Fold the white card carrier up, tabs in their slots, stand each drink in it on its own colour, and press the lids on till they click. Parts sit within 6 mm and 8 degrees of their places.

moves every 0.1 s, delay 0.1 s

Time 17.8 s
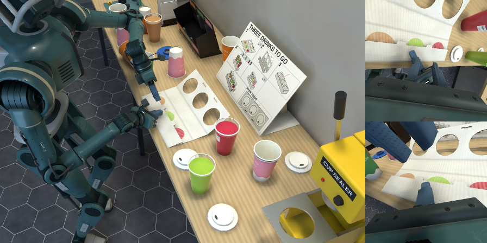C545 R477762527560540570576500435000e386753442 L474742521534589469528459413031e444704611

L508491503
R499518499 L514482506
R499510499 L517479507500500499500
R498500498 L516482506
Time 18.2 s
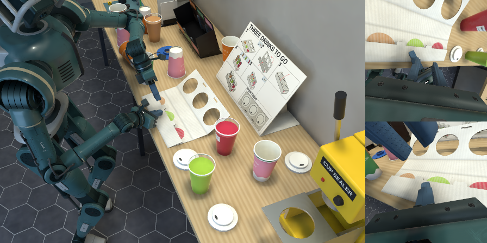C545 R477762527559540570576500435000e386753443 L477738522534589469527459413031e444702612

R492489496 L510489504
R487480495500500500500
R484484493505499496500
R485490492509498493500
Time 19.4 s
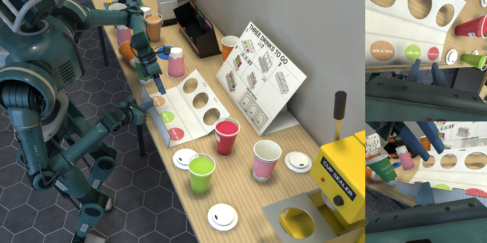C545 R468745522560526575578500438000e379752434 L480734524535588469527458413031e445700612

hold
R509500504501498500500
R517501507501497500500
R515507506
R505514502 L500500500
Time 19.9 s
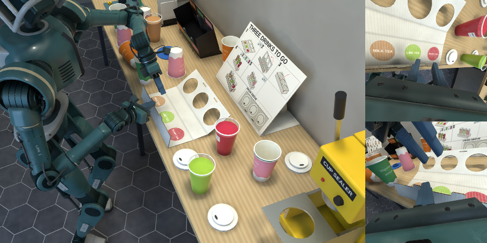C545 R472746524558526577580500440000e385751434 L480734524535588469527459413031e445700612

R496510499
R491503497
R489502496499500500500
R489501496
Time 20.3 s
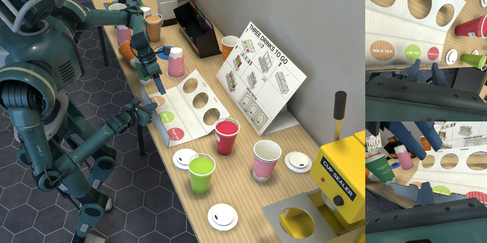C545 R471748524558525577580500440000e382751433 L480734523535588469527458413031e445700612

R492496497
R493491497 L499501500
R486492494 L495506498
R478499492e482496487 L490512496
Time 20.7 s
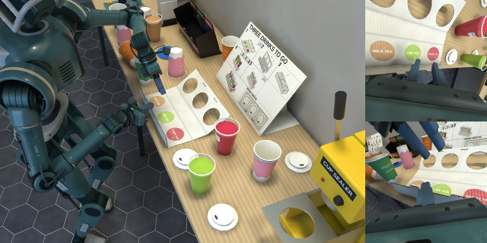C545 R468746522558526577580500440000e380751432 L480734523535588469527458413031e445700612

R483510498 L487516494
R493517505 L486516493
R500519509 L487516494
R500517508 L487516494
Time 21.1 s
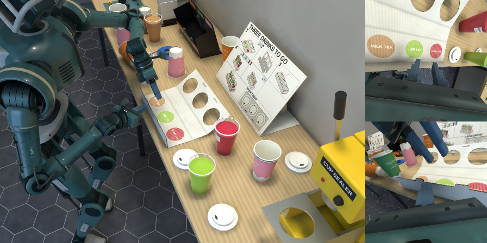C545 R462749522558526577580500440000e375750429 L475740521535588469527459413031e444703611

R500510505 L488515495e498506498
L491514496
L495509498
hold
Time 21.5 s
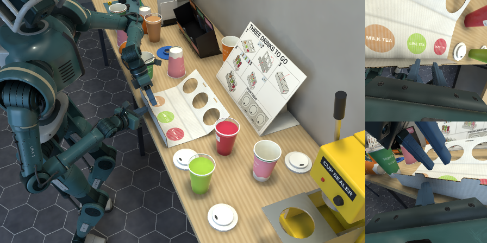C545 R462754524558526577580500440000e375750431 L471746519535588469527459413031e443707610

hold
hold
hold
L506502503503500504500
L512505506506499508500
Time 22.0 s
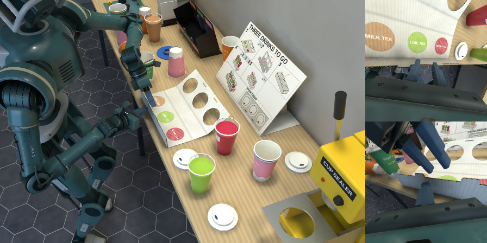C545 R462754524558526577580500440000e375750431 L471747520533589470528460412031e443707609

L517508508508499511500
L519509509510499513500
L520509510511498515500
L520508510510498515500
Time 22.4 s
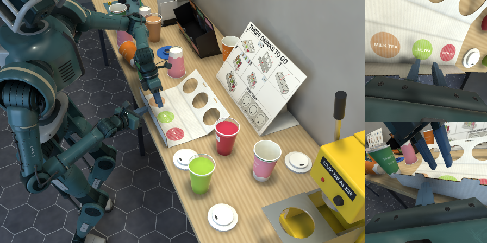C545 R462754524558526577580500440000e375750431 L478751523517597483535478409031e448704604

L520508510510499515500
L519511509510499514500
L514522506507499510500
L509533504504499506500
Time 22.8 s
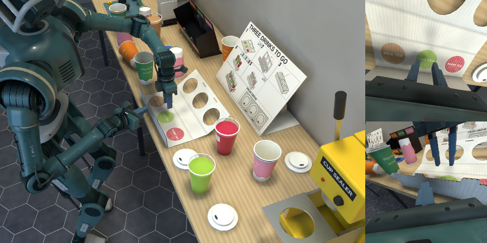C545 R462754524558526577580500440000e375750431 L485755527499600495539496408031e452702597

L504534503
L502529501501500500500
L500523499
R501500500499499501500 L500519499
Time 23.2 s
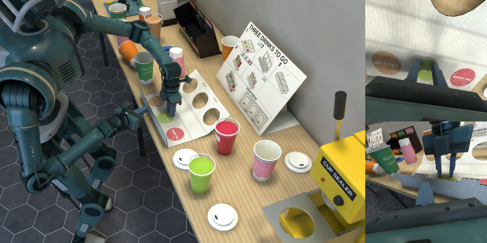C545 R462754524558526577580500440000e375750431 L487768528495600498540500408031e452707593

R505500499496498503500 L500516500
R510501497492496506500
R514501496488495509500
R516502497487495510500
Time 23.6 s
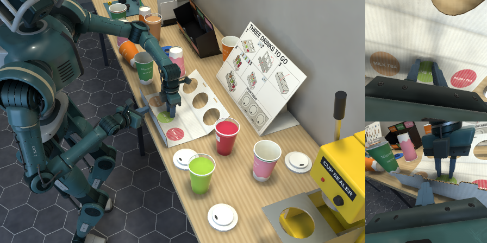C545 R464754523552538577583500444000e382750431 L487768528496600499540500408031e452707593

R520505502491500506500
R524510508497505502500
R522519511501508500500
R517526509502507499500
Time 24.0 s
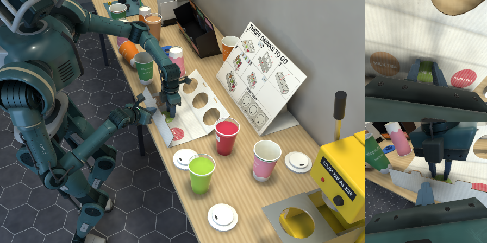C545 R471756525552546572581499442000e389751435 L487768528497600499540500408031e452707593

R509529506502505500500
R503527503 L500513500
R500519501499500501500 L500502500
R500518498 L503488501
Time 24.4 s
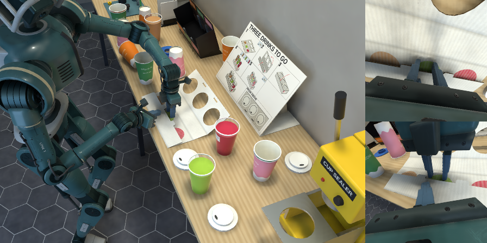C545 R475762527558540571578500437000e386753440 L487768528496600499540500408031e452707593

L515474506496499499500
L530464511493497496500
L539465514492497495500
L544467515491497494500
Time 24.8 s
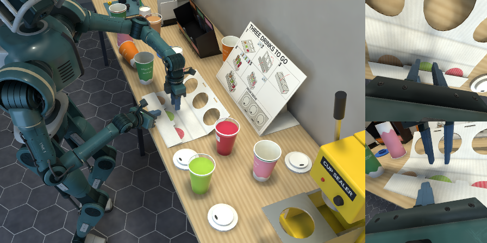C545 R475762527558540571578499437000e386753440 L497755531501600491542492410031e453702597

L545469515491497494500
L546471517491497494500
L547476518491498493500
L550483520490498492500
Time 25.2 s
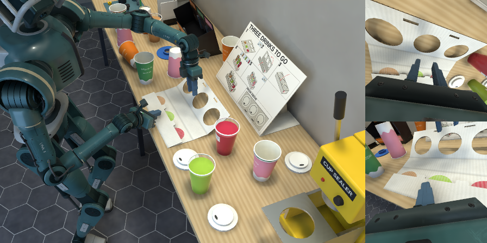C545 R475762527558540571578499437000e386752440 L513744537509598480544478413031e454697598

L551491521490499491500
L550499521490500491500
L537513515493500493500
L522526509496500495500
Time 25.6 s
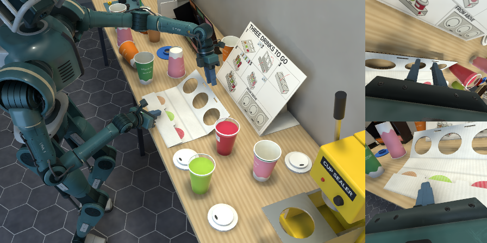C545 R475762527558540571578499437000e386752440 L534742547522592466541460418031e455696596

L508531502498500497500
L502528500499500499500
L500518499
hold
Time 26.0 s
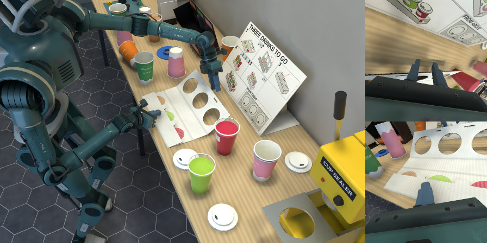C545 R475762527558540571578499437000e386752440 L536752548524590465540458419031e454700595

hold
hold
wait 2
L502502501
L503503501
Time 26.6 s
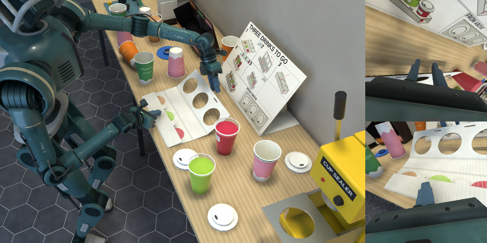C545 R475762527558540571578499437000e386752440 L536752547524590465540458419031e454701595

hold
hold
hold
L493497496
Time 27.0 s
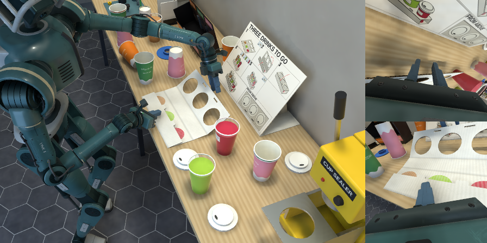C545 R475762527558540571578499437000e386752440 L536753548524590465540458419031e454701595

L486492492
L482488492
L482487492
L481487492500501501500
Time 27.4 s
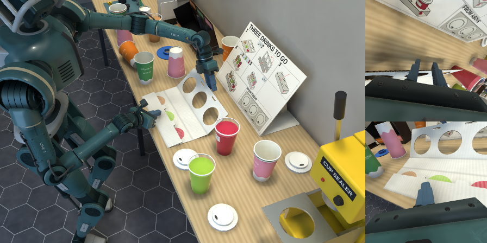C545 R475762527558540571578499437000e386752440 L530747545525590465540457419030e452700600

L482487492
L482487492
L481489492
L480489491500501501500
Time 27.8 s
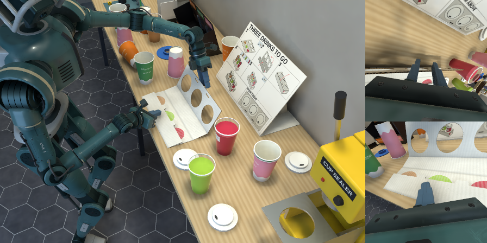C545 R475762527558540571578499437000e386752440 L523741542524590465539457418030e450699604

L480490491
L481491492500501501500
L484492494500501501500
L491495496
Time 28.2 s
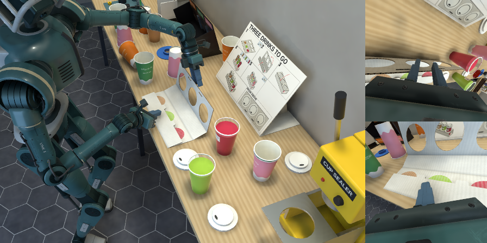C545 R475762527558540571578499437000e386752440 L515736538524590465538458418030e449698607

hold
hold
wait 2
L492496497
L484492494
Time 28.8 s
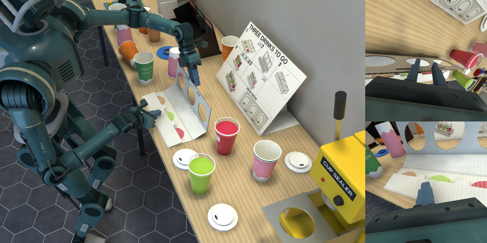C545 R475762527558540571578499437000e386752440 L513735537523591464538458418031e448697608

L479491492
L478493491500501500500
L479495491
L482497492500501500500
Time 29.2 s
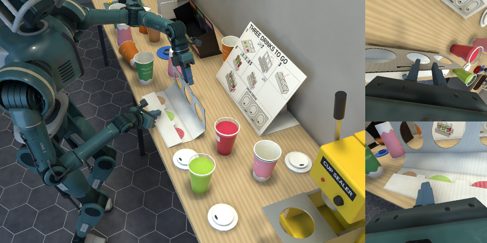C545 R475762527558540571578499437000e386752440 L505731534524590464537458417030e447697611

L489499496
L496501499500500500500
L500501500
hold
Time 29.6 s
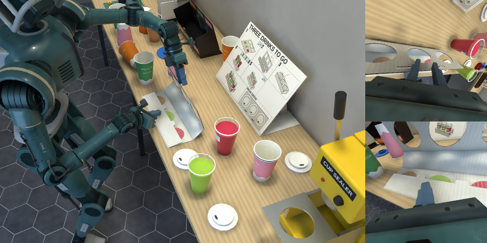C545 R475762527558540571578499437000e386752440 L501730532524590464536457417030e446697611

hold
L493502497501501500500
L485502493501501498500
L480503491502501497500
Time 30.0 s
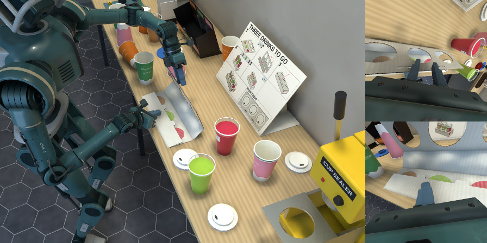C545 R475762527558540571578499437000e386752440 L499730531525590465535458417030e446697612

L480504491502501497500
L481506491501501498500
L482507491501501498500
L483508492501501498500
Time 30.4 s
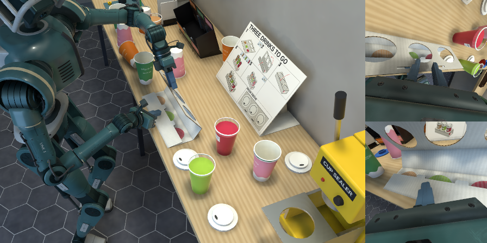C545 R475762527558540571578499437000e386752440 L489731527530590467532458415030e445698612

L485508493501501498500e500501499
L491506495
hold
hold
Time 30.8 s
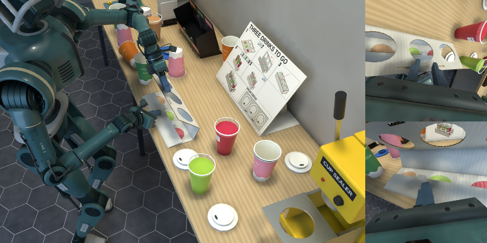C545 R475762527558540571578499437000e386753440 L485733525531589468530458414031e445699612

hold
hold
L495506497500500499500
L488510494501500498500
L484513492501501498500
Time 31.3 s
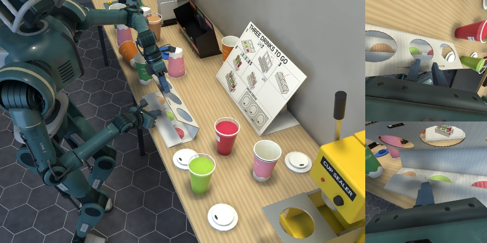C545 R475762527558540571578499437000e386753440 L482735524533589468529458414030e445700612

L485513493
L486516493500500499500
L488518494
L490517495
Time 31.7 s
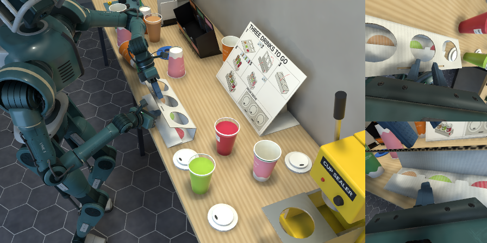C545 R475762527558540571578499437000e386753440 L476740521534589469528459413030e444703611

L492516495
L496511497
L500504499
L506496502
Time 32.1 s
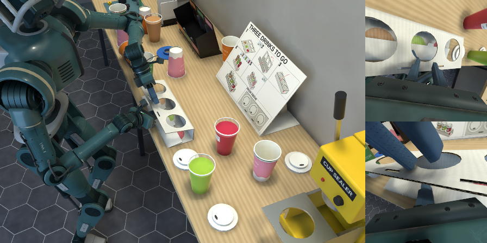C545 R475762527558540571578499437000e386753440 L473744520534589469528459413031e444706610

R499517499 L511490504
R499509498 L514487505
R499499497 L514486505
R494487496498500503500 L513486505499500501500
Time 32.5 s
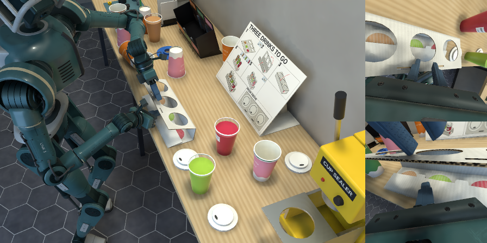C545 R475762527557543570578500437000e387753440 L478739522534589469528459413030e445703611

R489477495500500500500 L510488504
R485481493505499496500 L507492502
R486488492509498493500
R487488492510497492500
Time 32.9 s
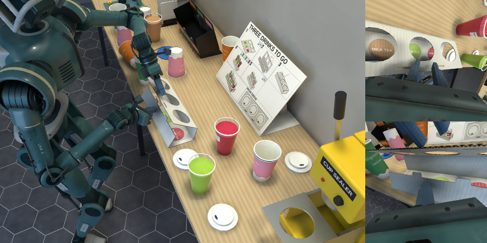C545 R470754524558536573579500438000e382752436 L480735523533589468529458414031e445701611

R490483493509498493500 L500501500
R494479496505499496500
R497479498
R499486500
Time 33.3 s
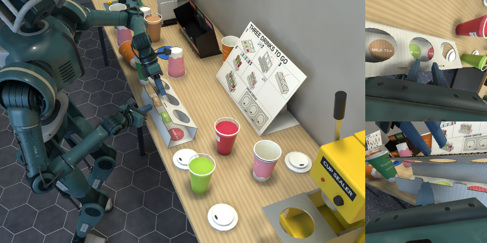C545 R467746522558526577580500440000e380751431 L480735523533589468529458414030e445701611

R500495500
hold
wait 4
R500501501
hold
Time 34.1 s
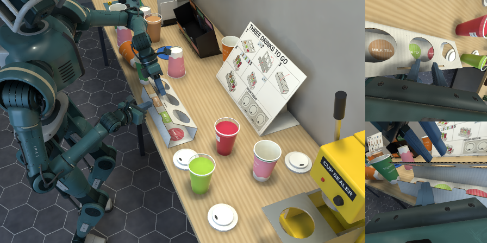C545 R467745522558526577580500440000e380751431 L480735523533589468529458414030e445701611

hold
R500501500
hold
R501501501
R511500504501499500500
R520502508
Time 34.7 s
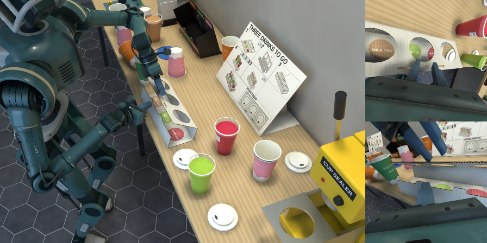C545 R468745523558526577580500440000e382751432 L480735523533589468529458414030e445701611

R517509506
R506514503
R496510498
R492503496
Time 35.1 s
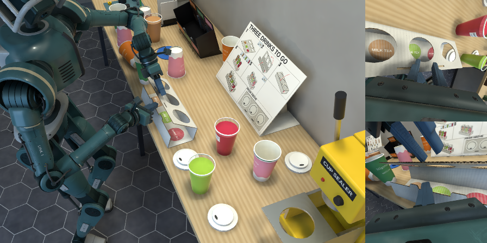C545 R472748524558525578580500440000e385751432 L480735523533589468529458414030e445701611

R489503495
R489502495
R491497496
R493492497 L499502499
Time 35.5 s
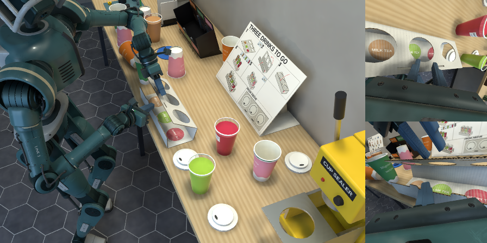C545 R468748522558525578580500440000e381751431 L480735523533589468529458414030e445701611

R486492495499500500500 L494508497
R479499492 L489515495
R483509497e486496490 L486520494e498508498
R494517504e496498496 L487521494
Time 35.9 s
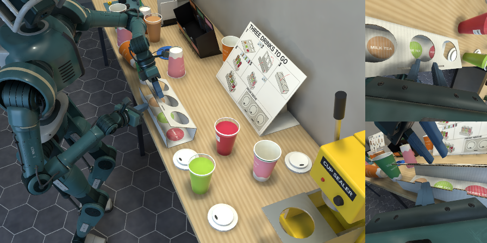C545 R461747520558526577580500440000e376750428 L476740521533589468529458414030e444703611

R500520508e500501503 L491520496
R501517508 L495518497
R500510505 L498512498
hold
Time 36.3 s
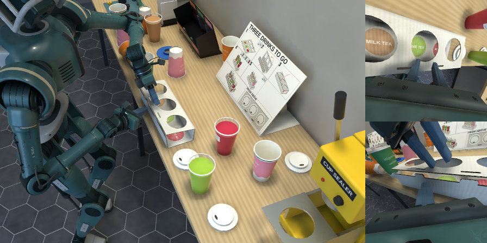C545 R461754523558526577580500440000e376750429 L473746520533589468529458414030e443706610

L501501500
hold
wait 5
R503499500
R505499501 L501500500
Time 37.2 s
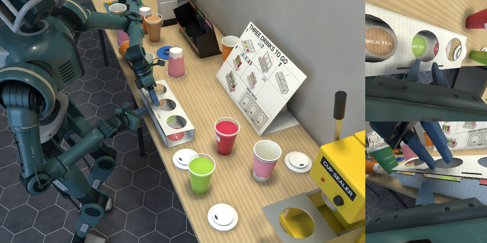C545 R462754523558526577580500440000e376750429 L474746520533589468528458414030e443706610

R504499501500501500500 L499500499
R501500501 L498500499
L496500498
L496501498
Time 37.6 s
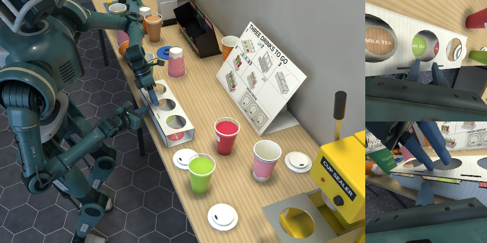C545 R463754524558526577580500440000e376750430 L473746520533589468529458414030e443707610

L498502499
L499504499
L499505499
L499506499
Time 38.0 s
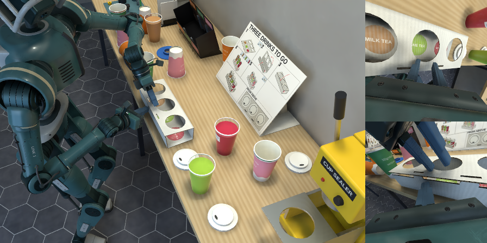C545 R463754524558526577580500440000e376750430 L472746520534589468528458414030e443707610

hold
hold
hold
hold
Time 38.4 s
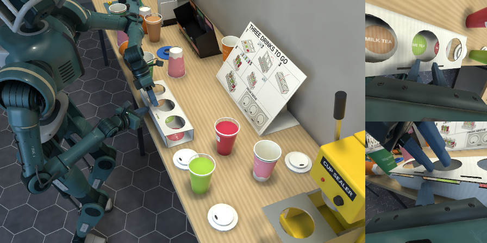C545 R463754524558526577580500440000e376750430 L472746519534589468528458414030e443707610

hold
R503500502 L499505499
R506500503 L498505499
R508500503
R509500504
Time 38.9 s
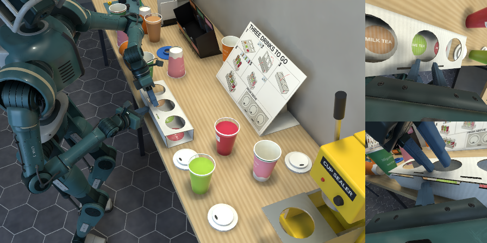C545 R463753524558526577580500440000e377751431 L472746520534589469528458414030e443707610

R508500503
R504500502
R497501498
R493501497
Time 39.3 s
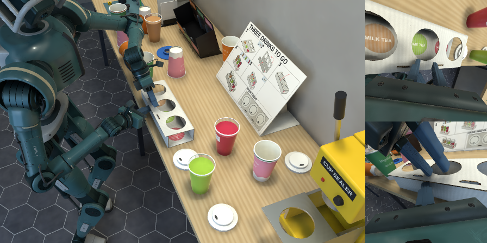C545 R465753525558526577580500440000e378751432 L472747520534589468528458414030e443707610

R490502496
R491501496
R494501497
hold
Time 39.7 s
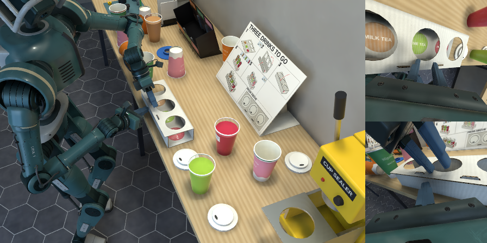C545 R462754523558526577580500440000e375750430 L472748519533589468528458414030e443708610

hold
hold
hold
L500504499
L500507499
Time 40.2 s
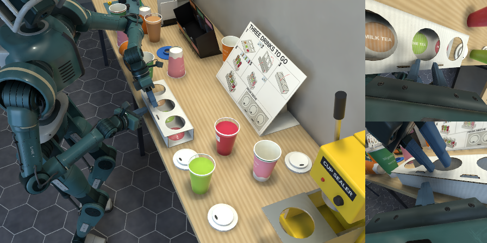C545 R461754523558526577580500440000e375750430 L472748519533589468529458414031e443708610

L500509499
L501509500
L501509500
hold
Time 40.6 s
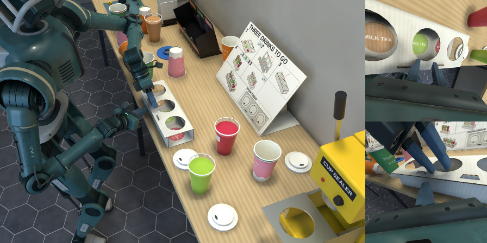C545 R461754523558526577580500440000e375750430 L472749519534589468528458414030e442708610

hold
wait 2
R490495492500501501510 L500495500
R481490482500503502515e467495499 L500481503501500500505
R482487467499508503500e454493504 L503467512503499497500
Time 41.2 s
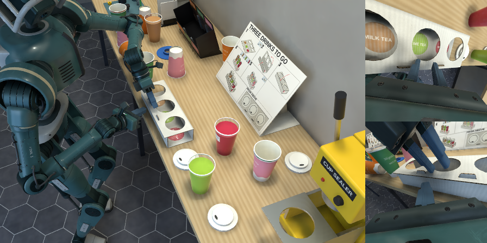C545 R458752519559527576579501438007e369749429 L472746520533589469528459413032e443707610

R491486456498513505520e451492513 L504461524506498495510
R502486450497516507500e462493515 L506463535508497494500
R510486448497517507516 L507466543510496493506
R516486448496517507500 L508472549510496492500
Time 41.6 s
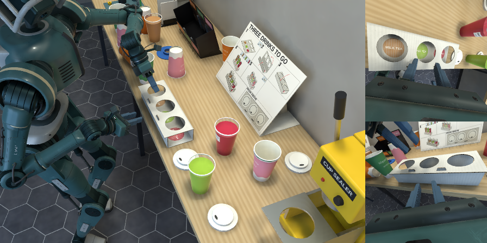C545 R457746500571535561564505423036e353746433 L474731533542589480529466410048e442697617

R520486449497517507517 L508477551510497492507
R524485449497518507500 L509481554511497492500e474478531
R526485450497518507517 L509483554511496492506
R527485451497518507500 L509485554511496492500
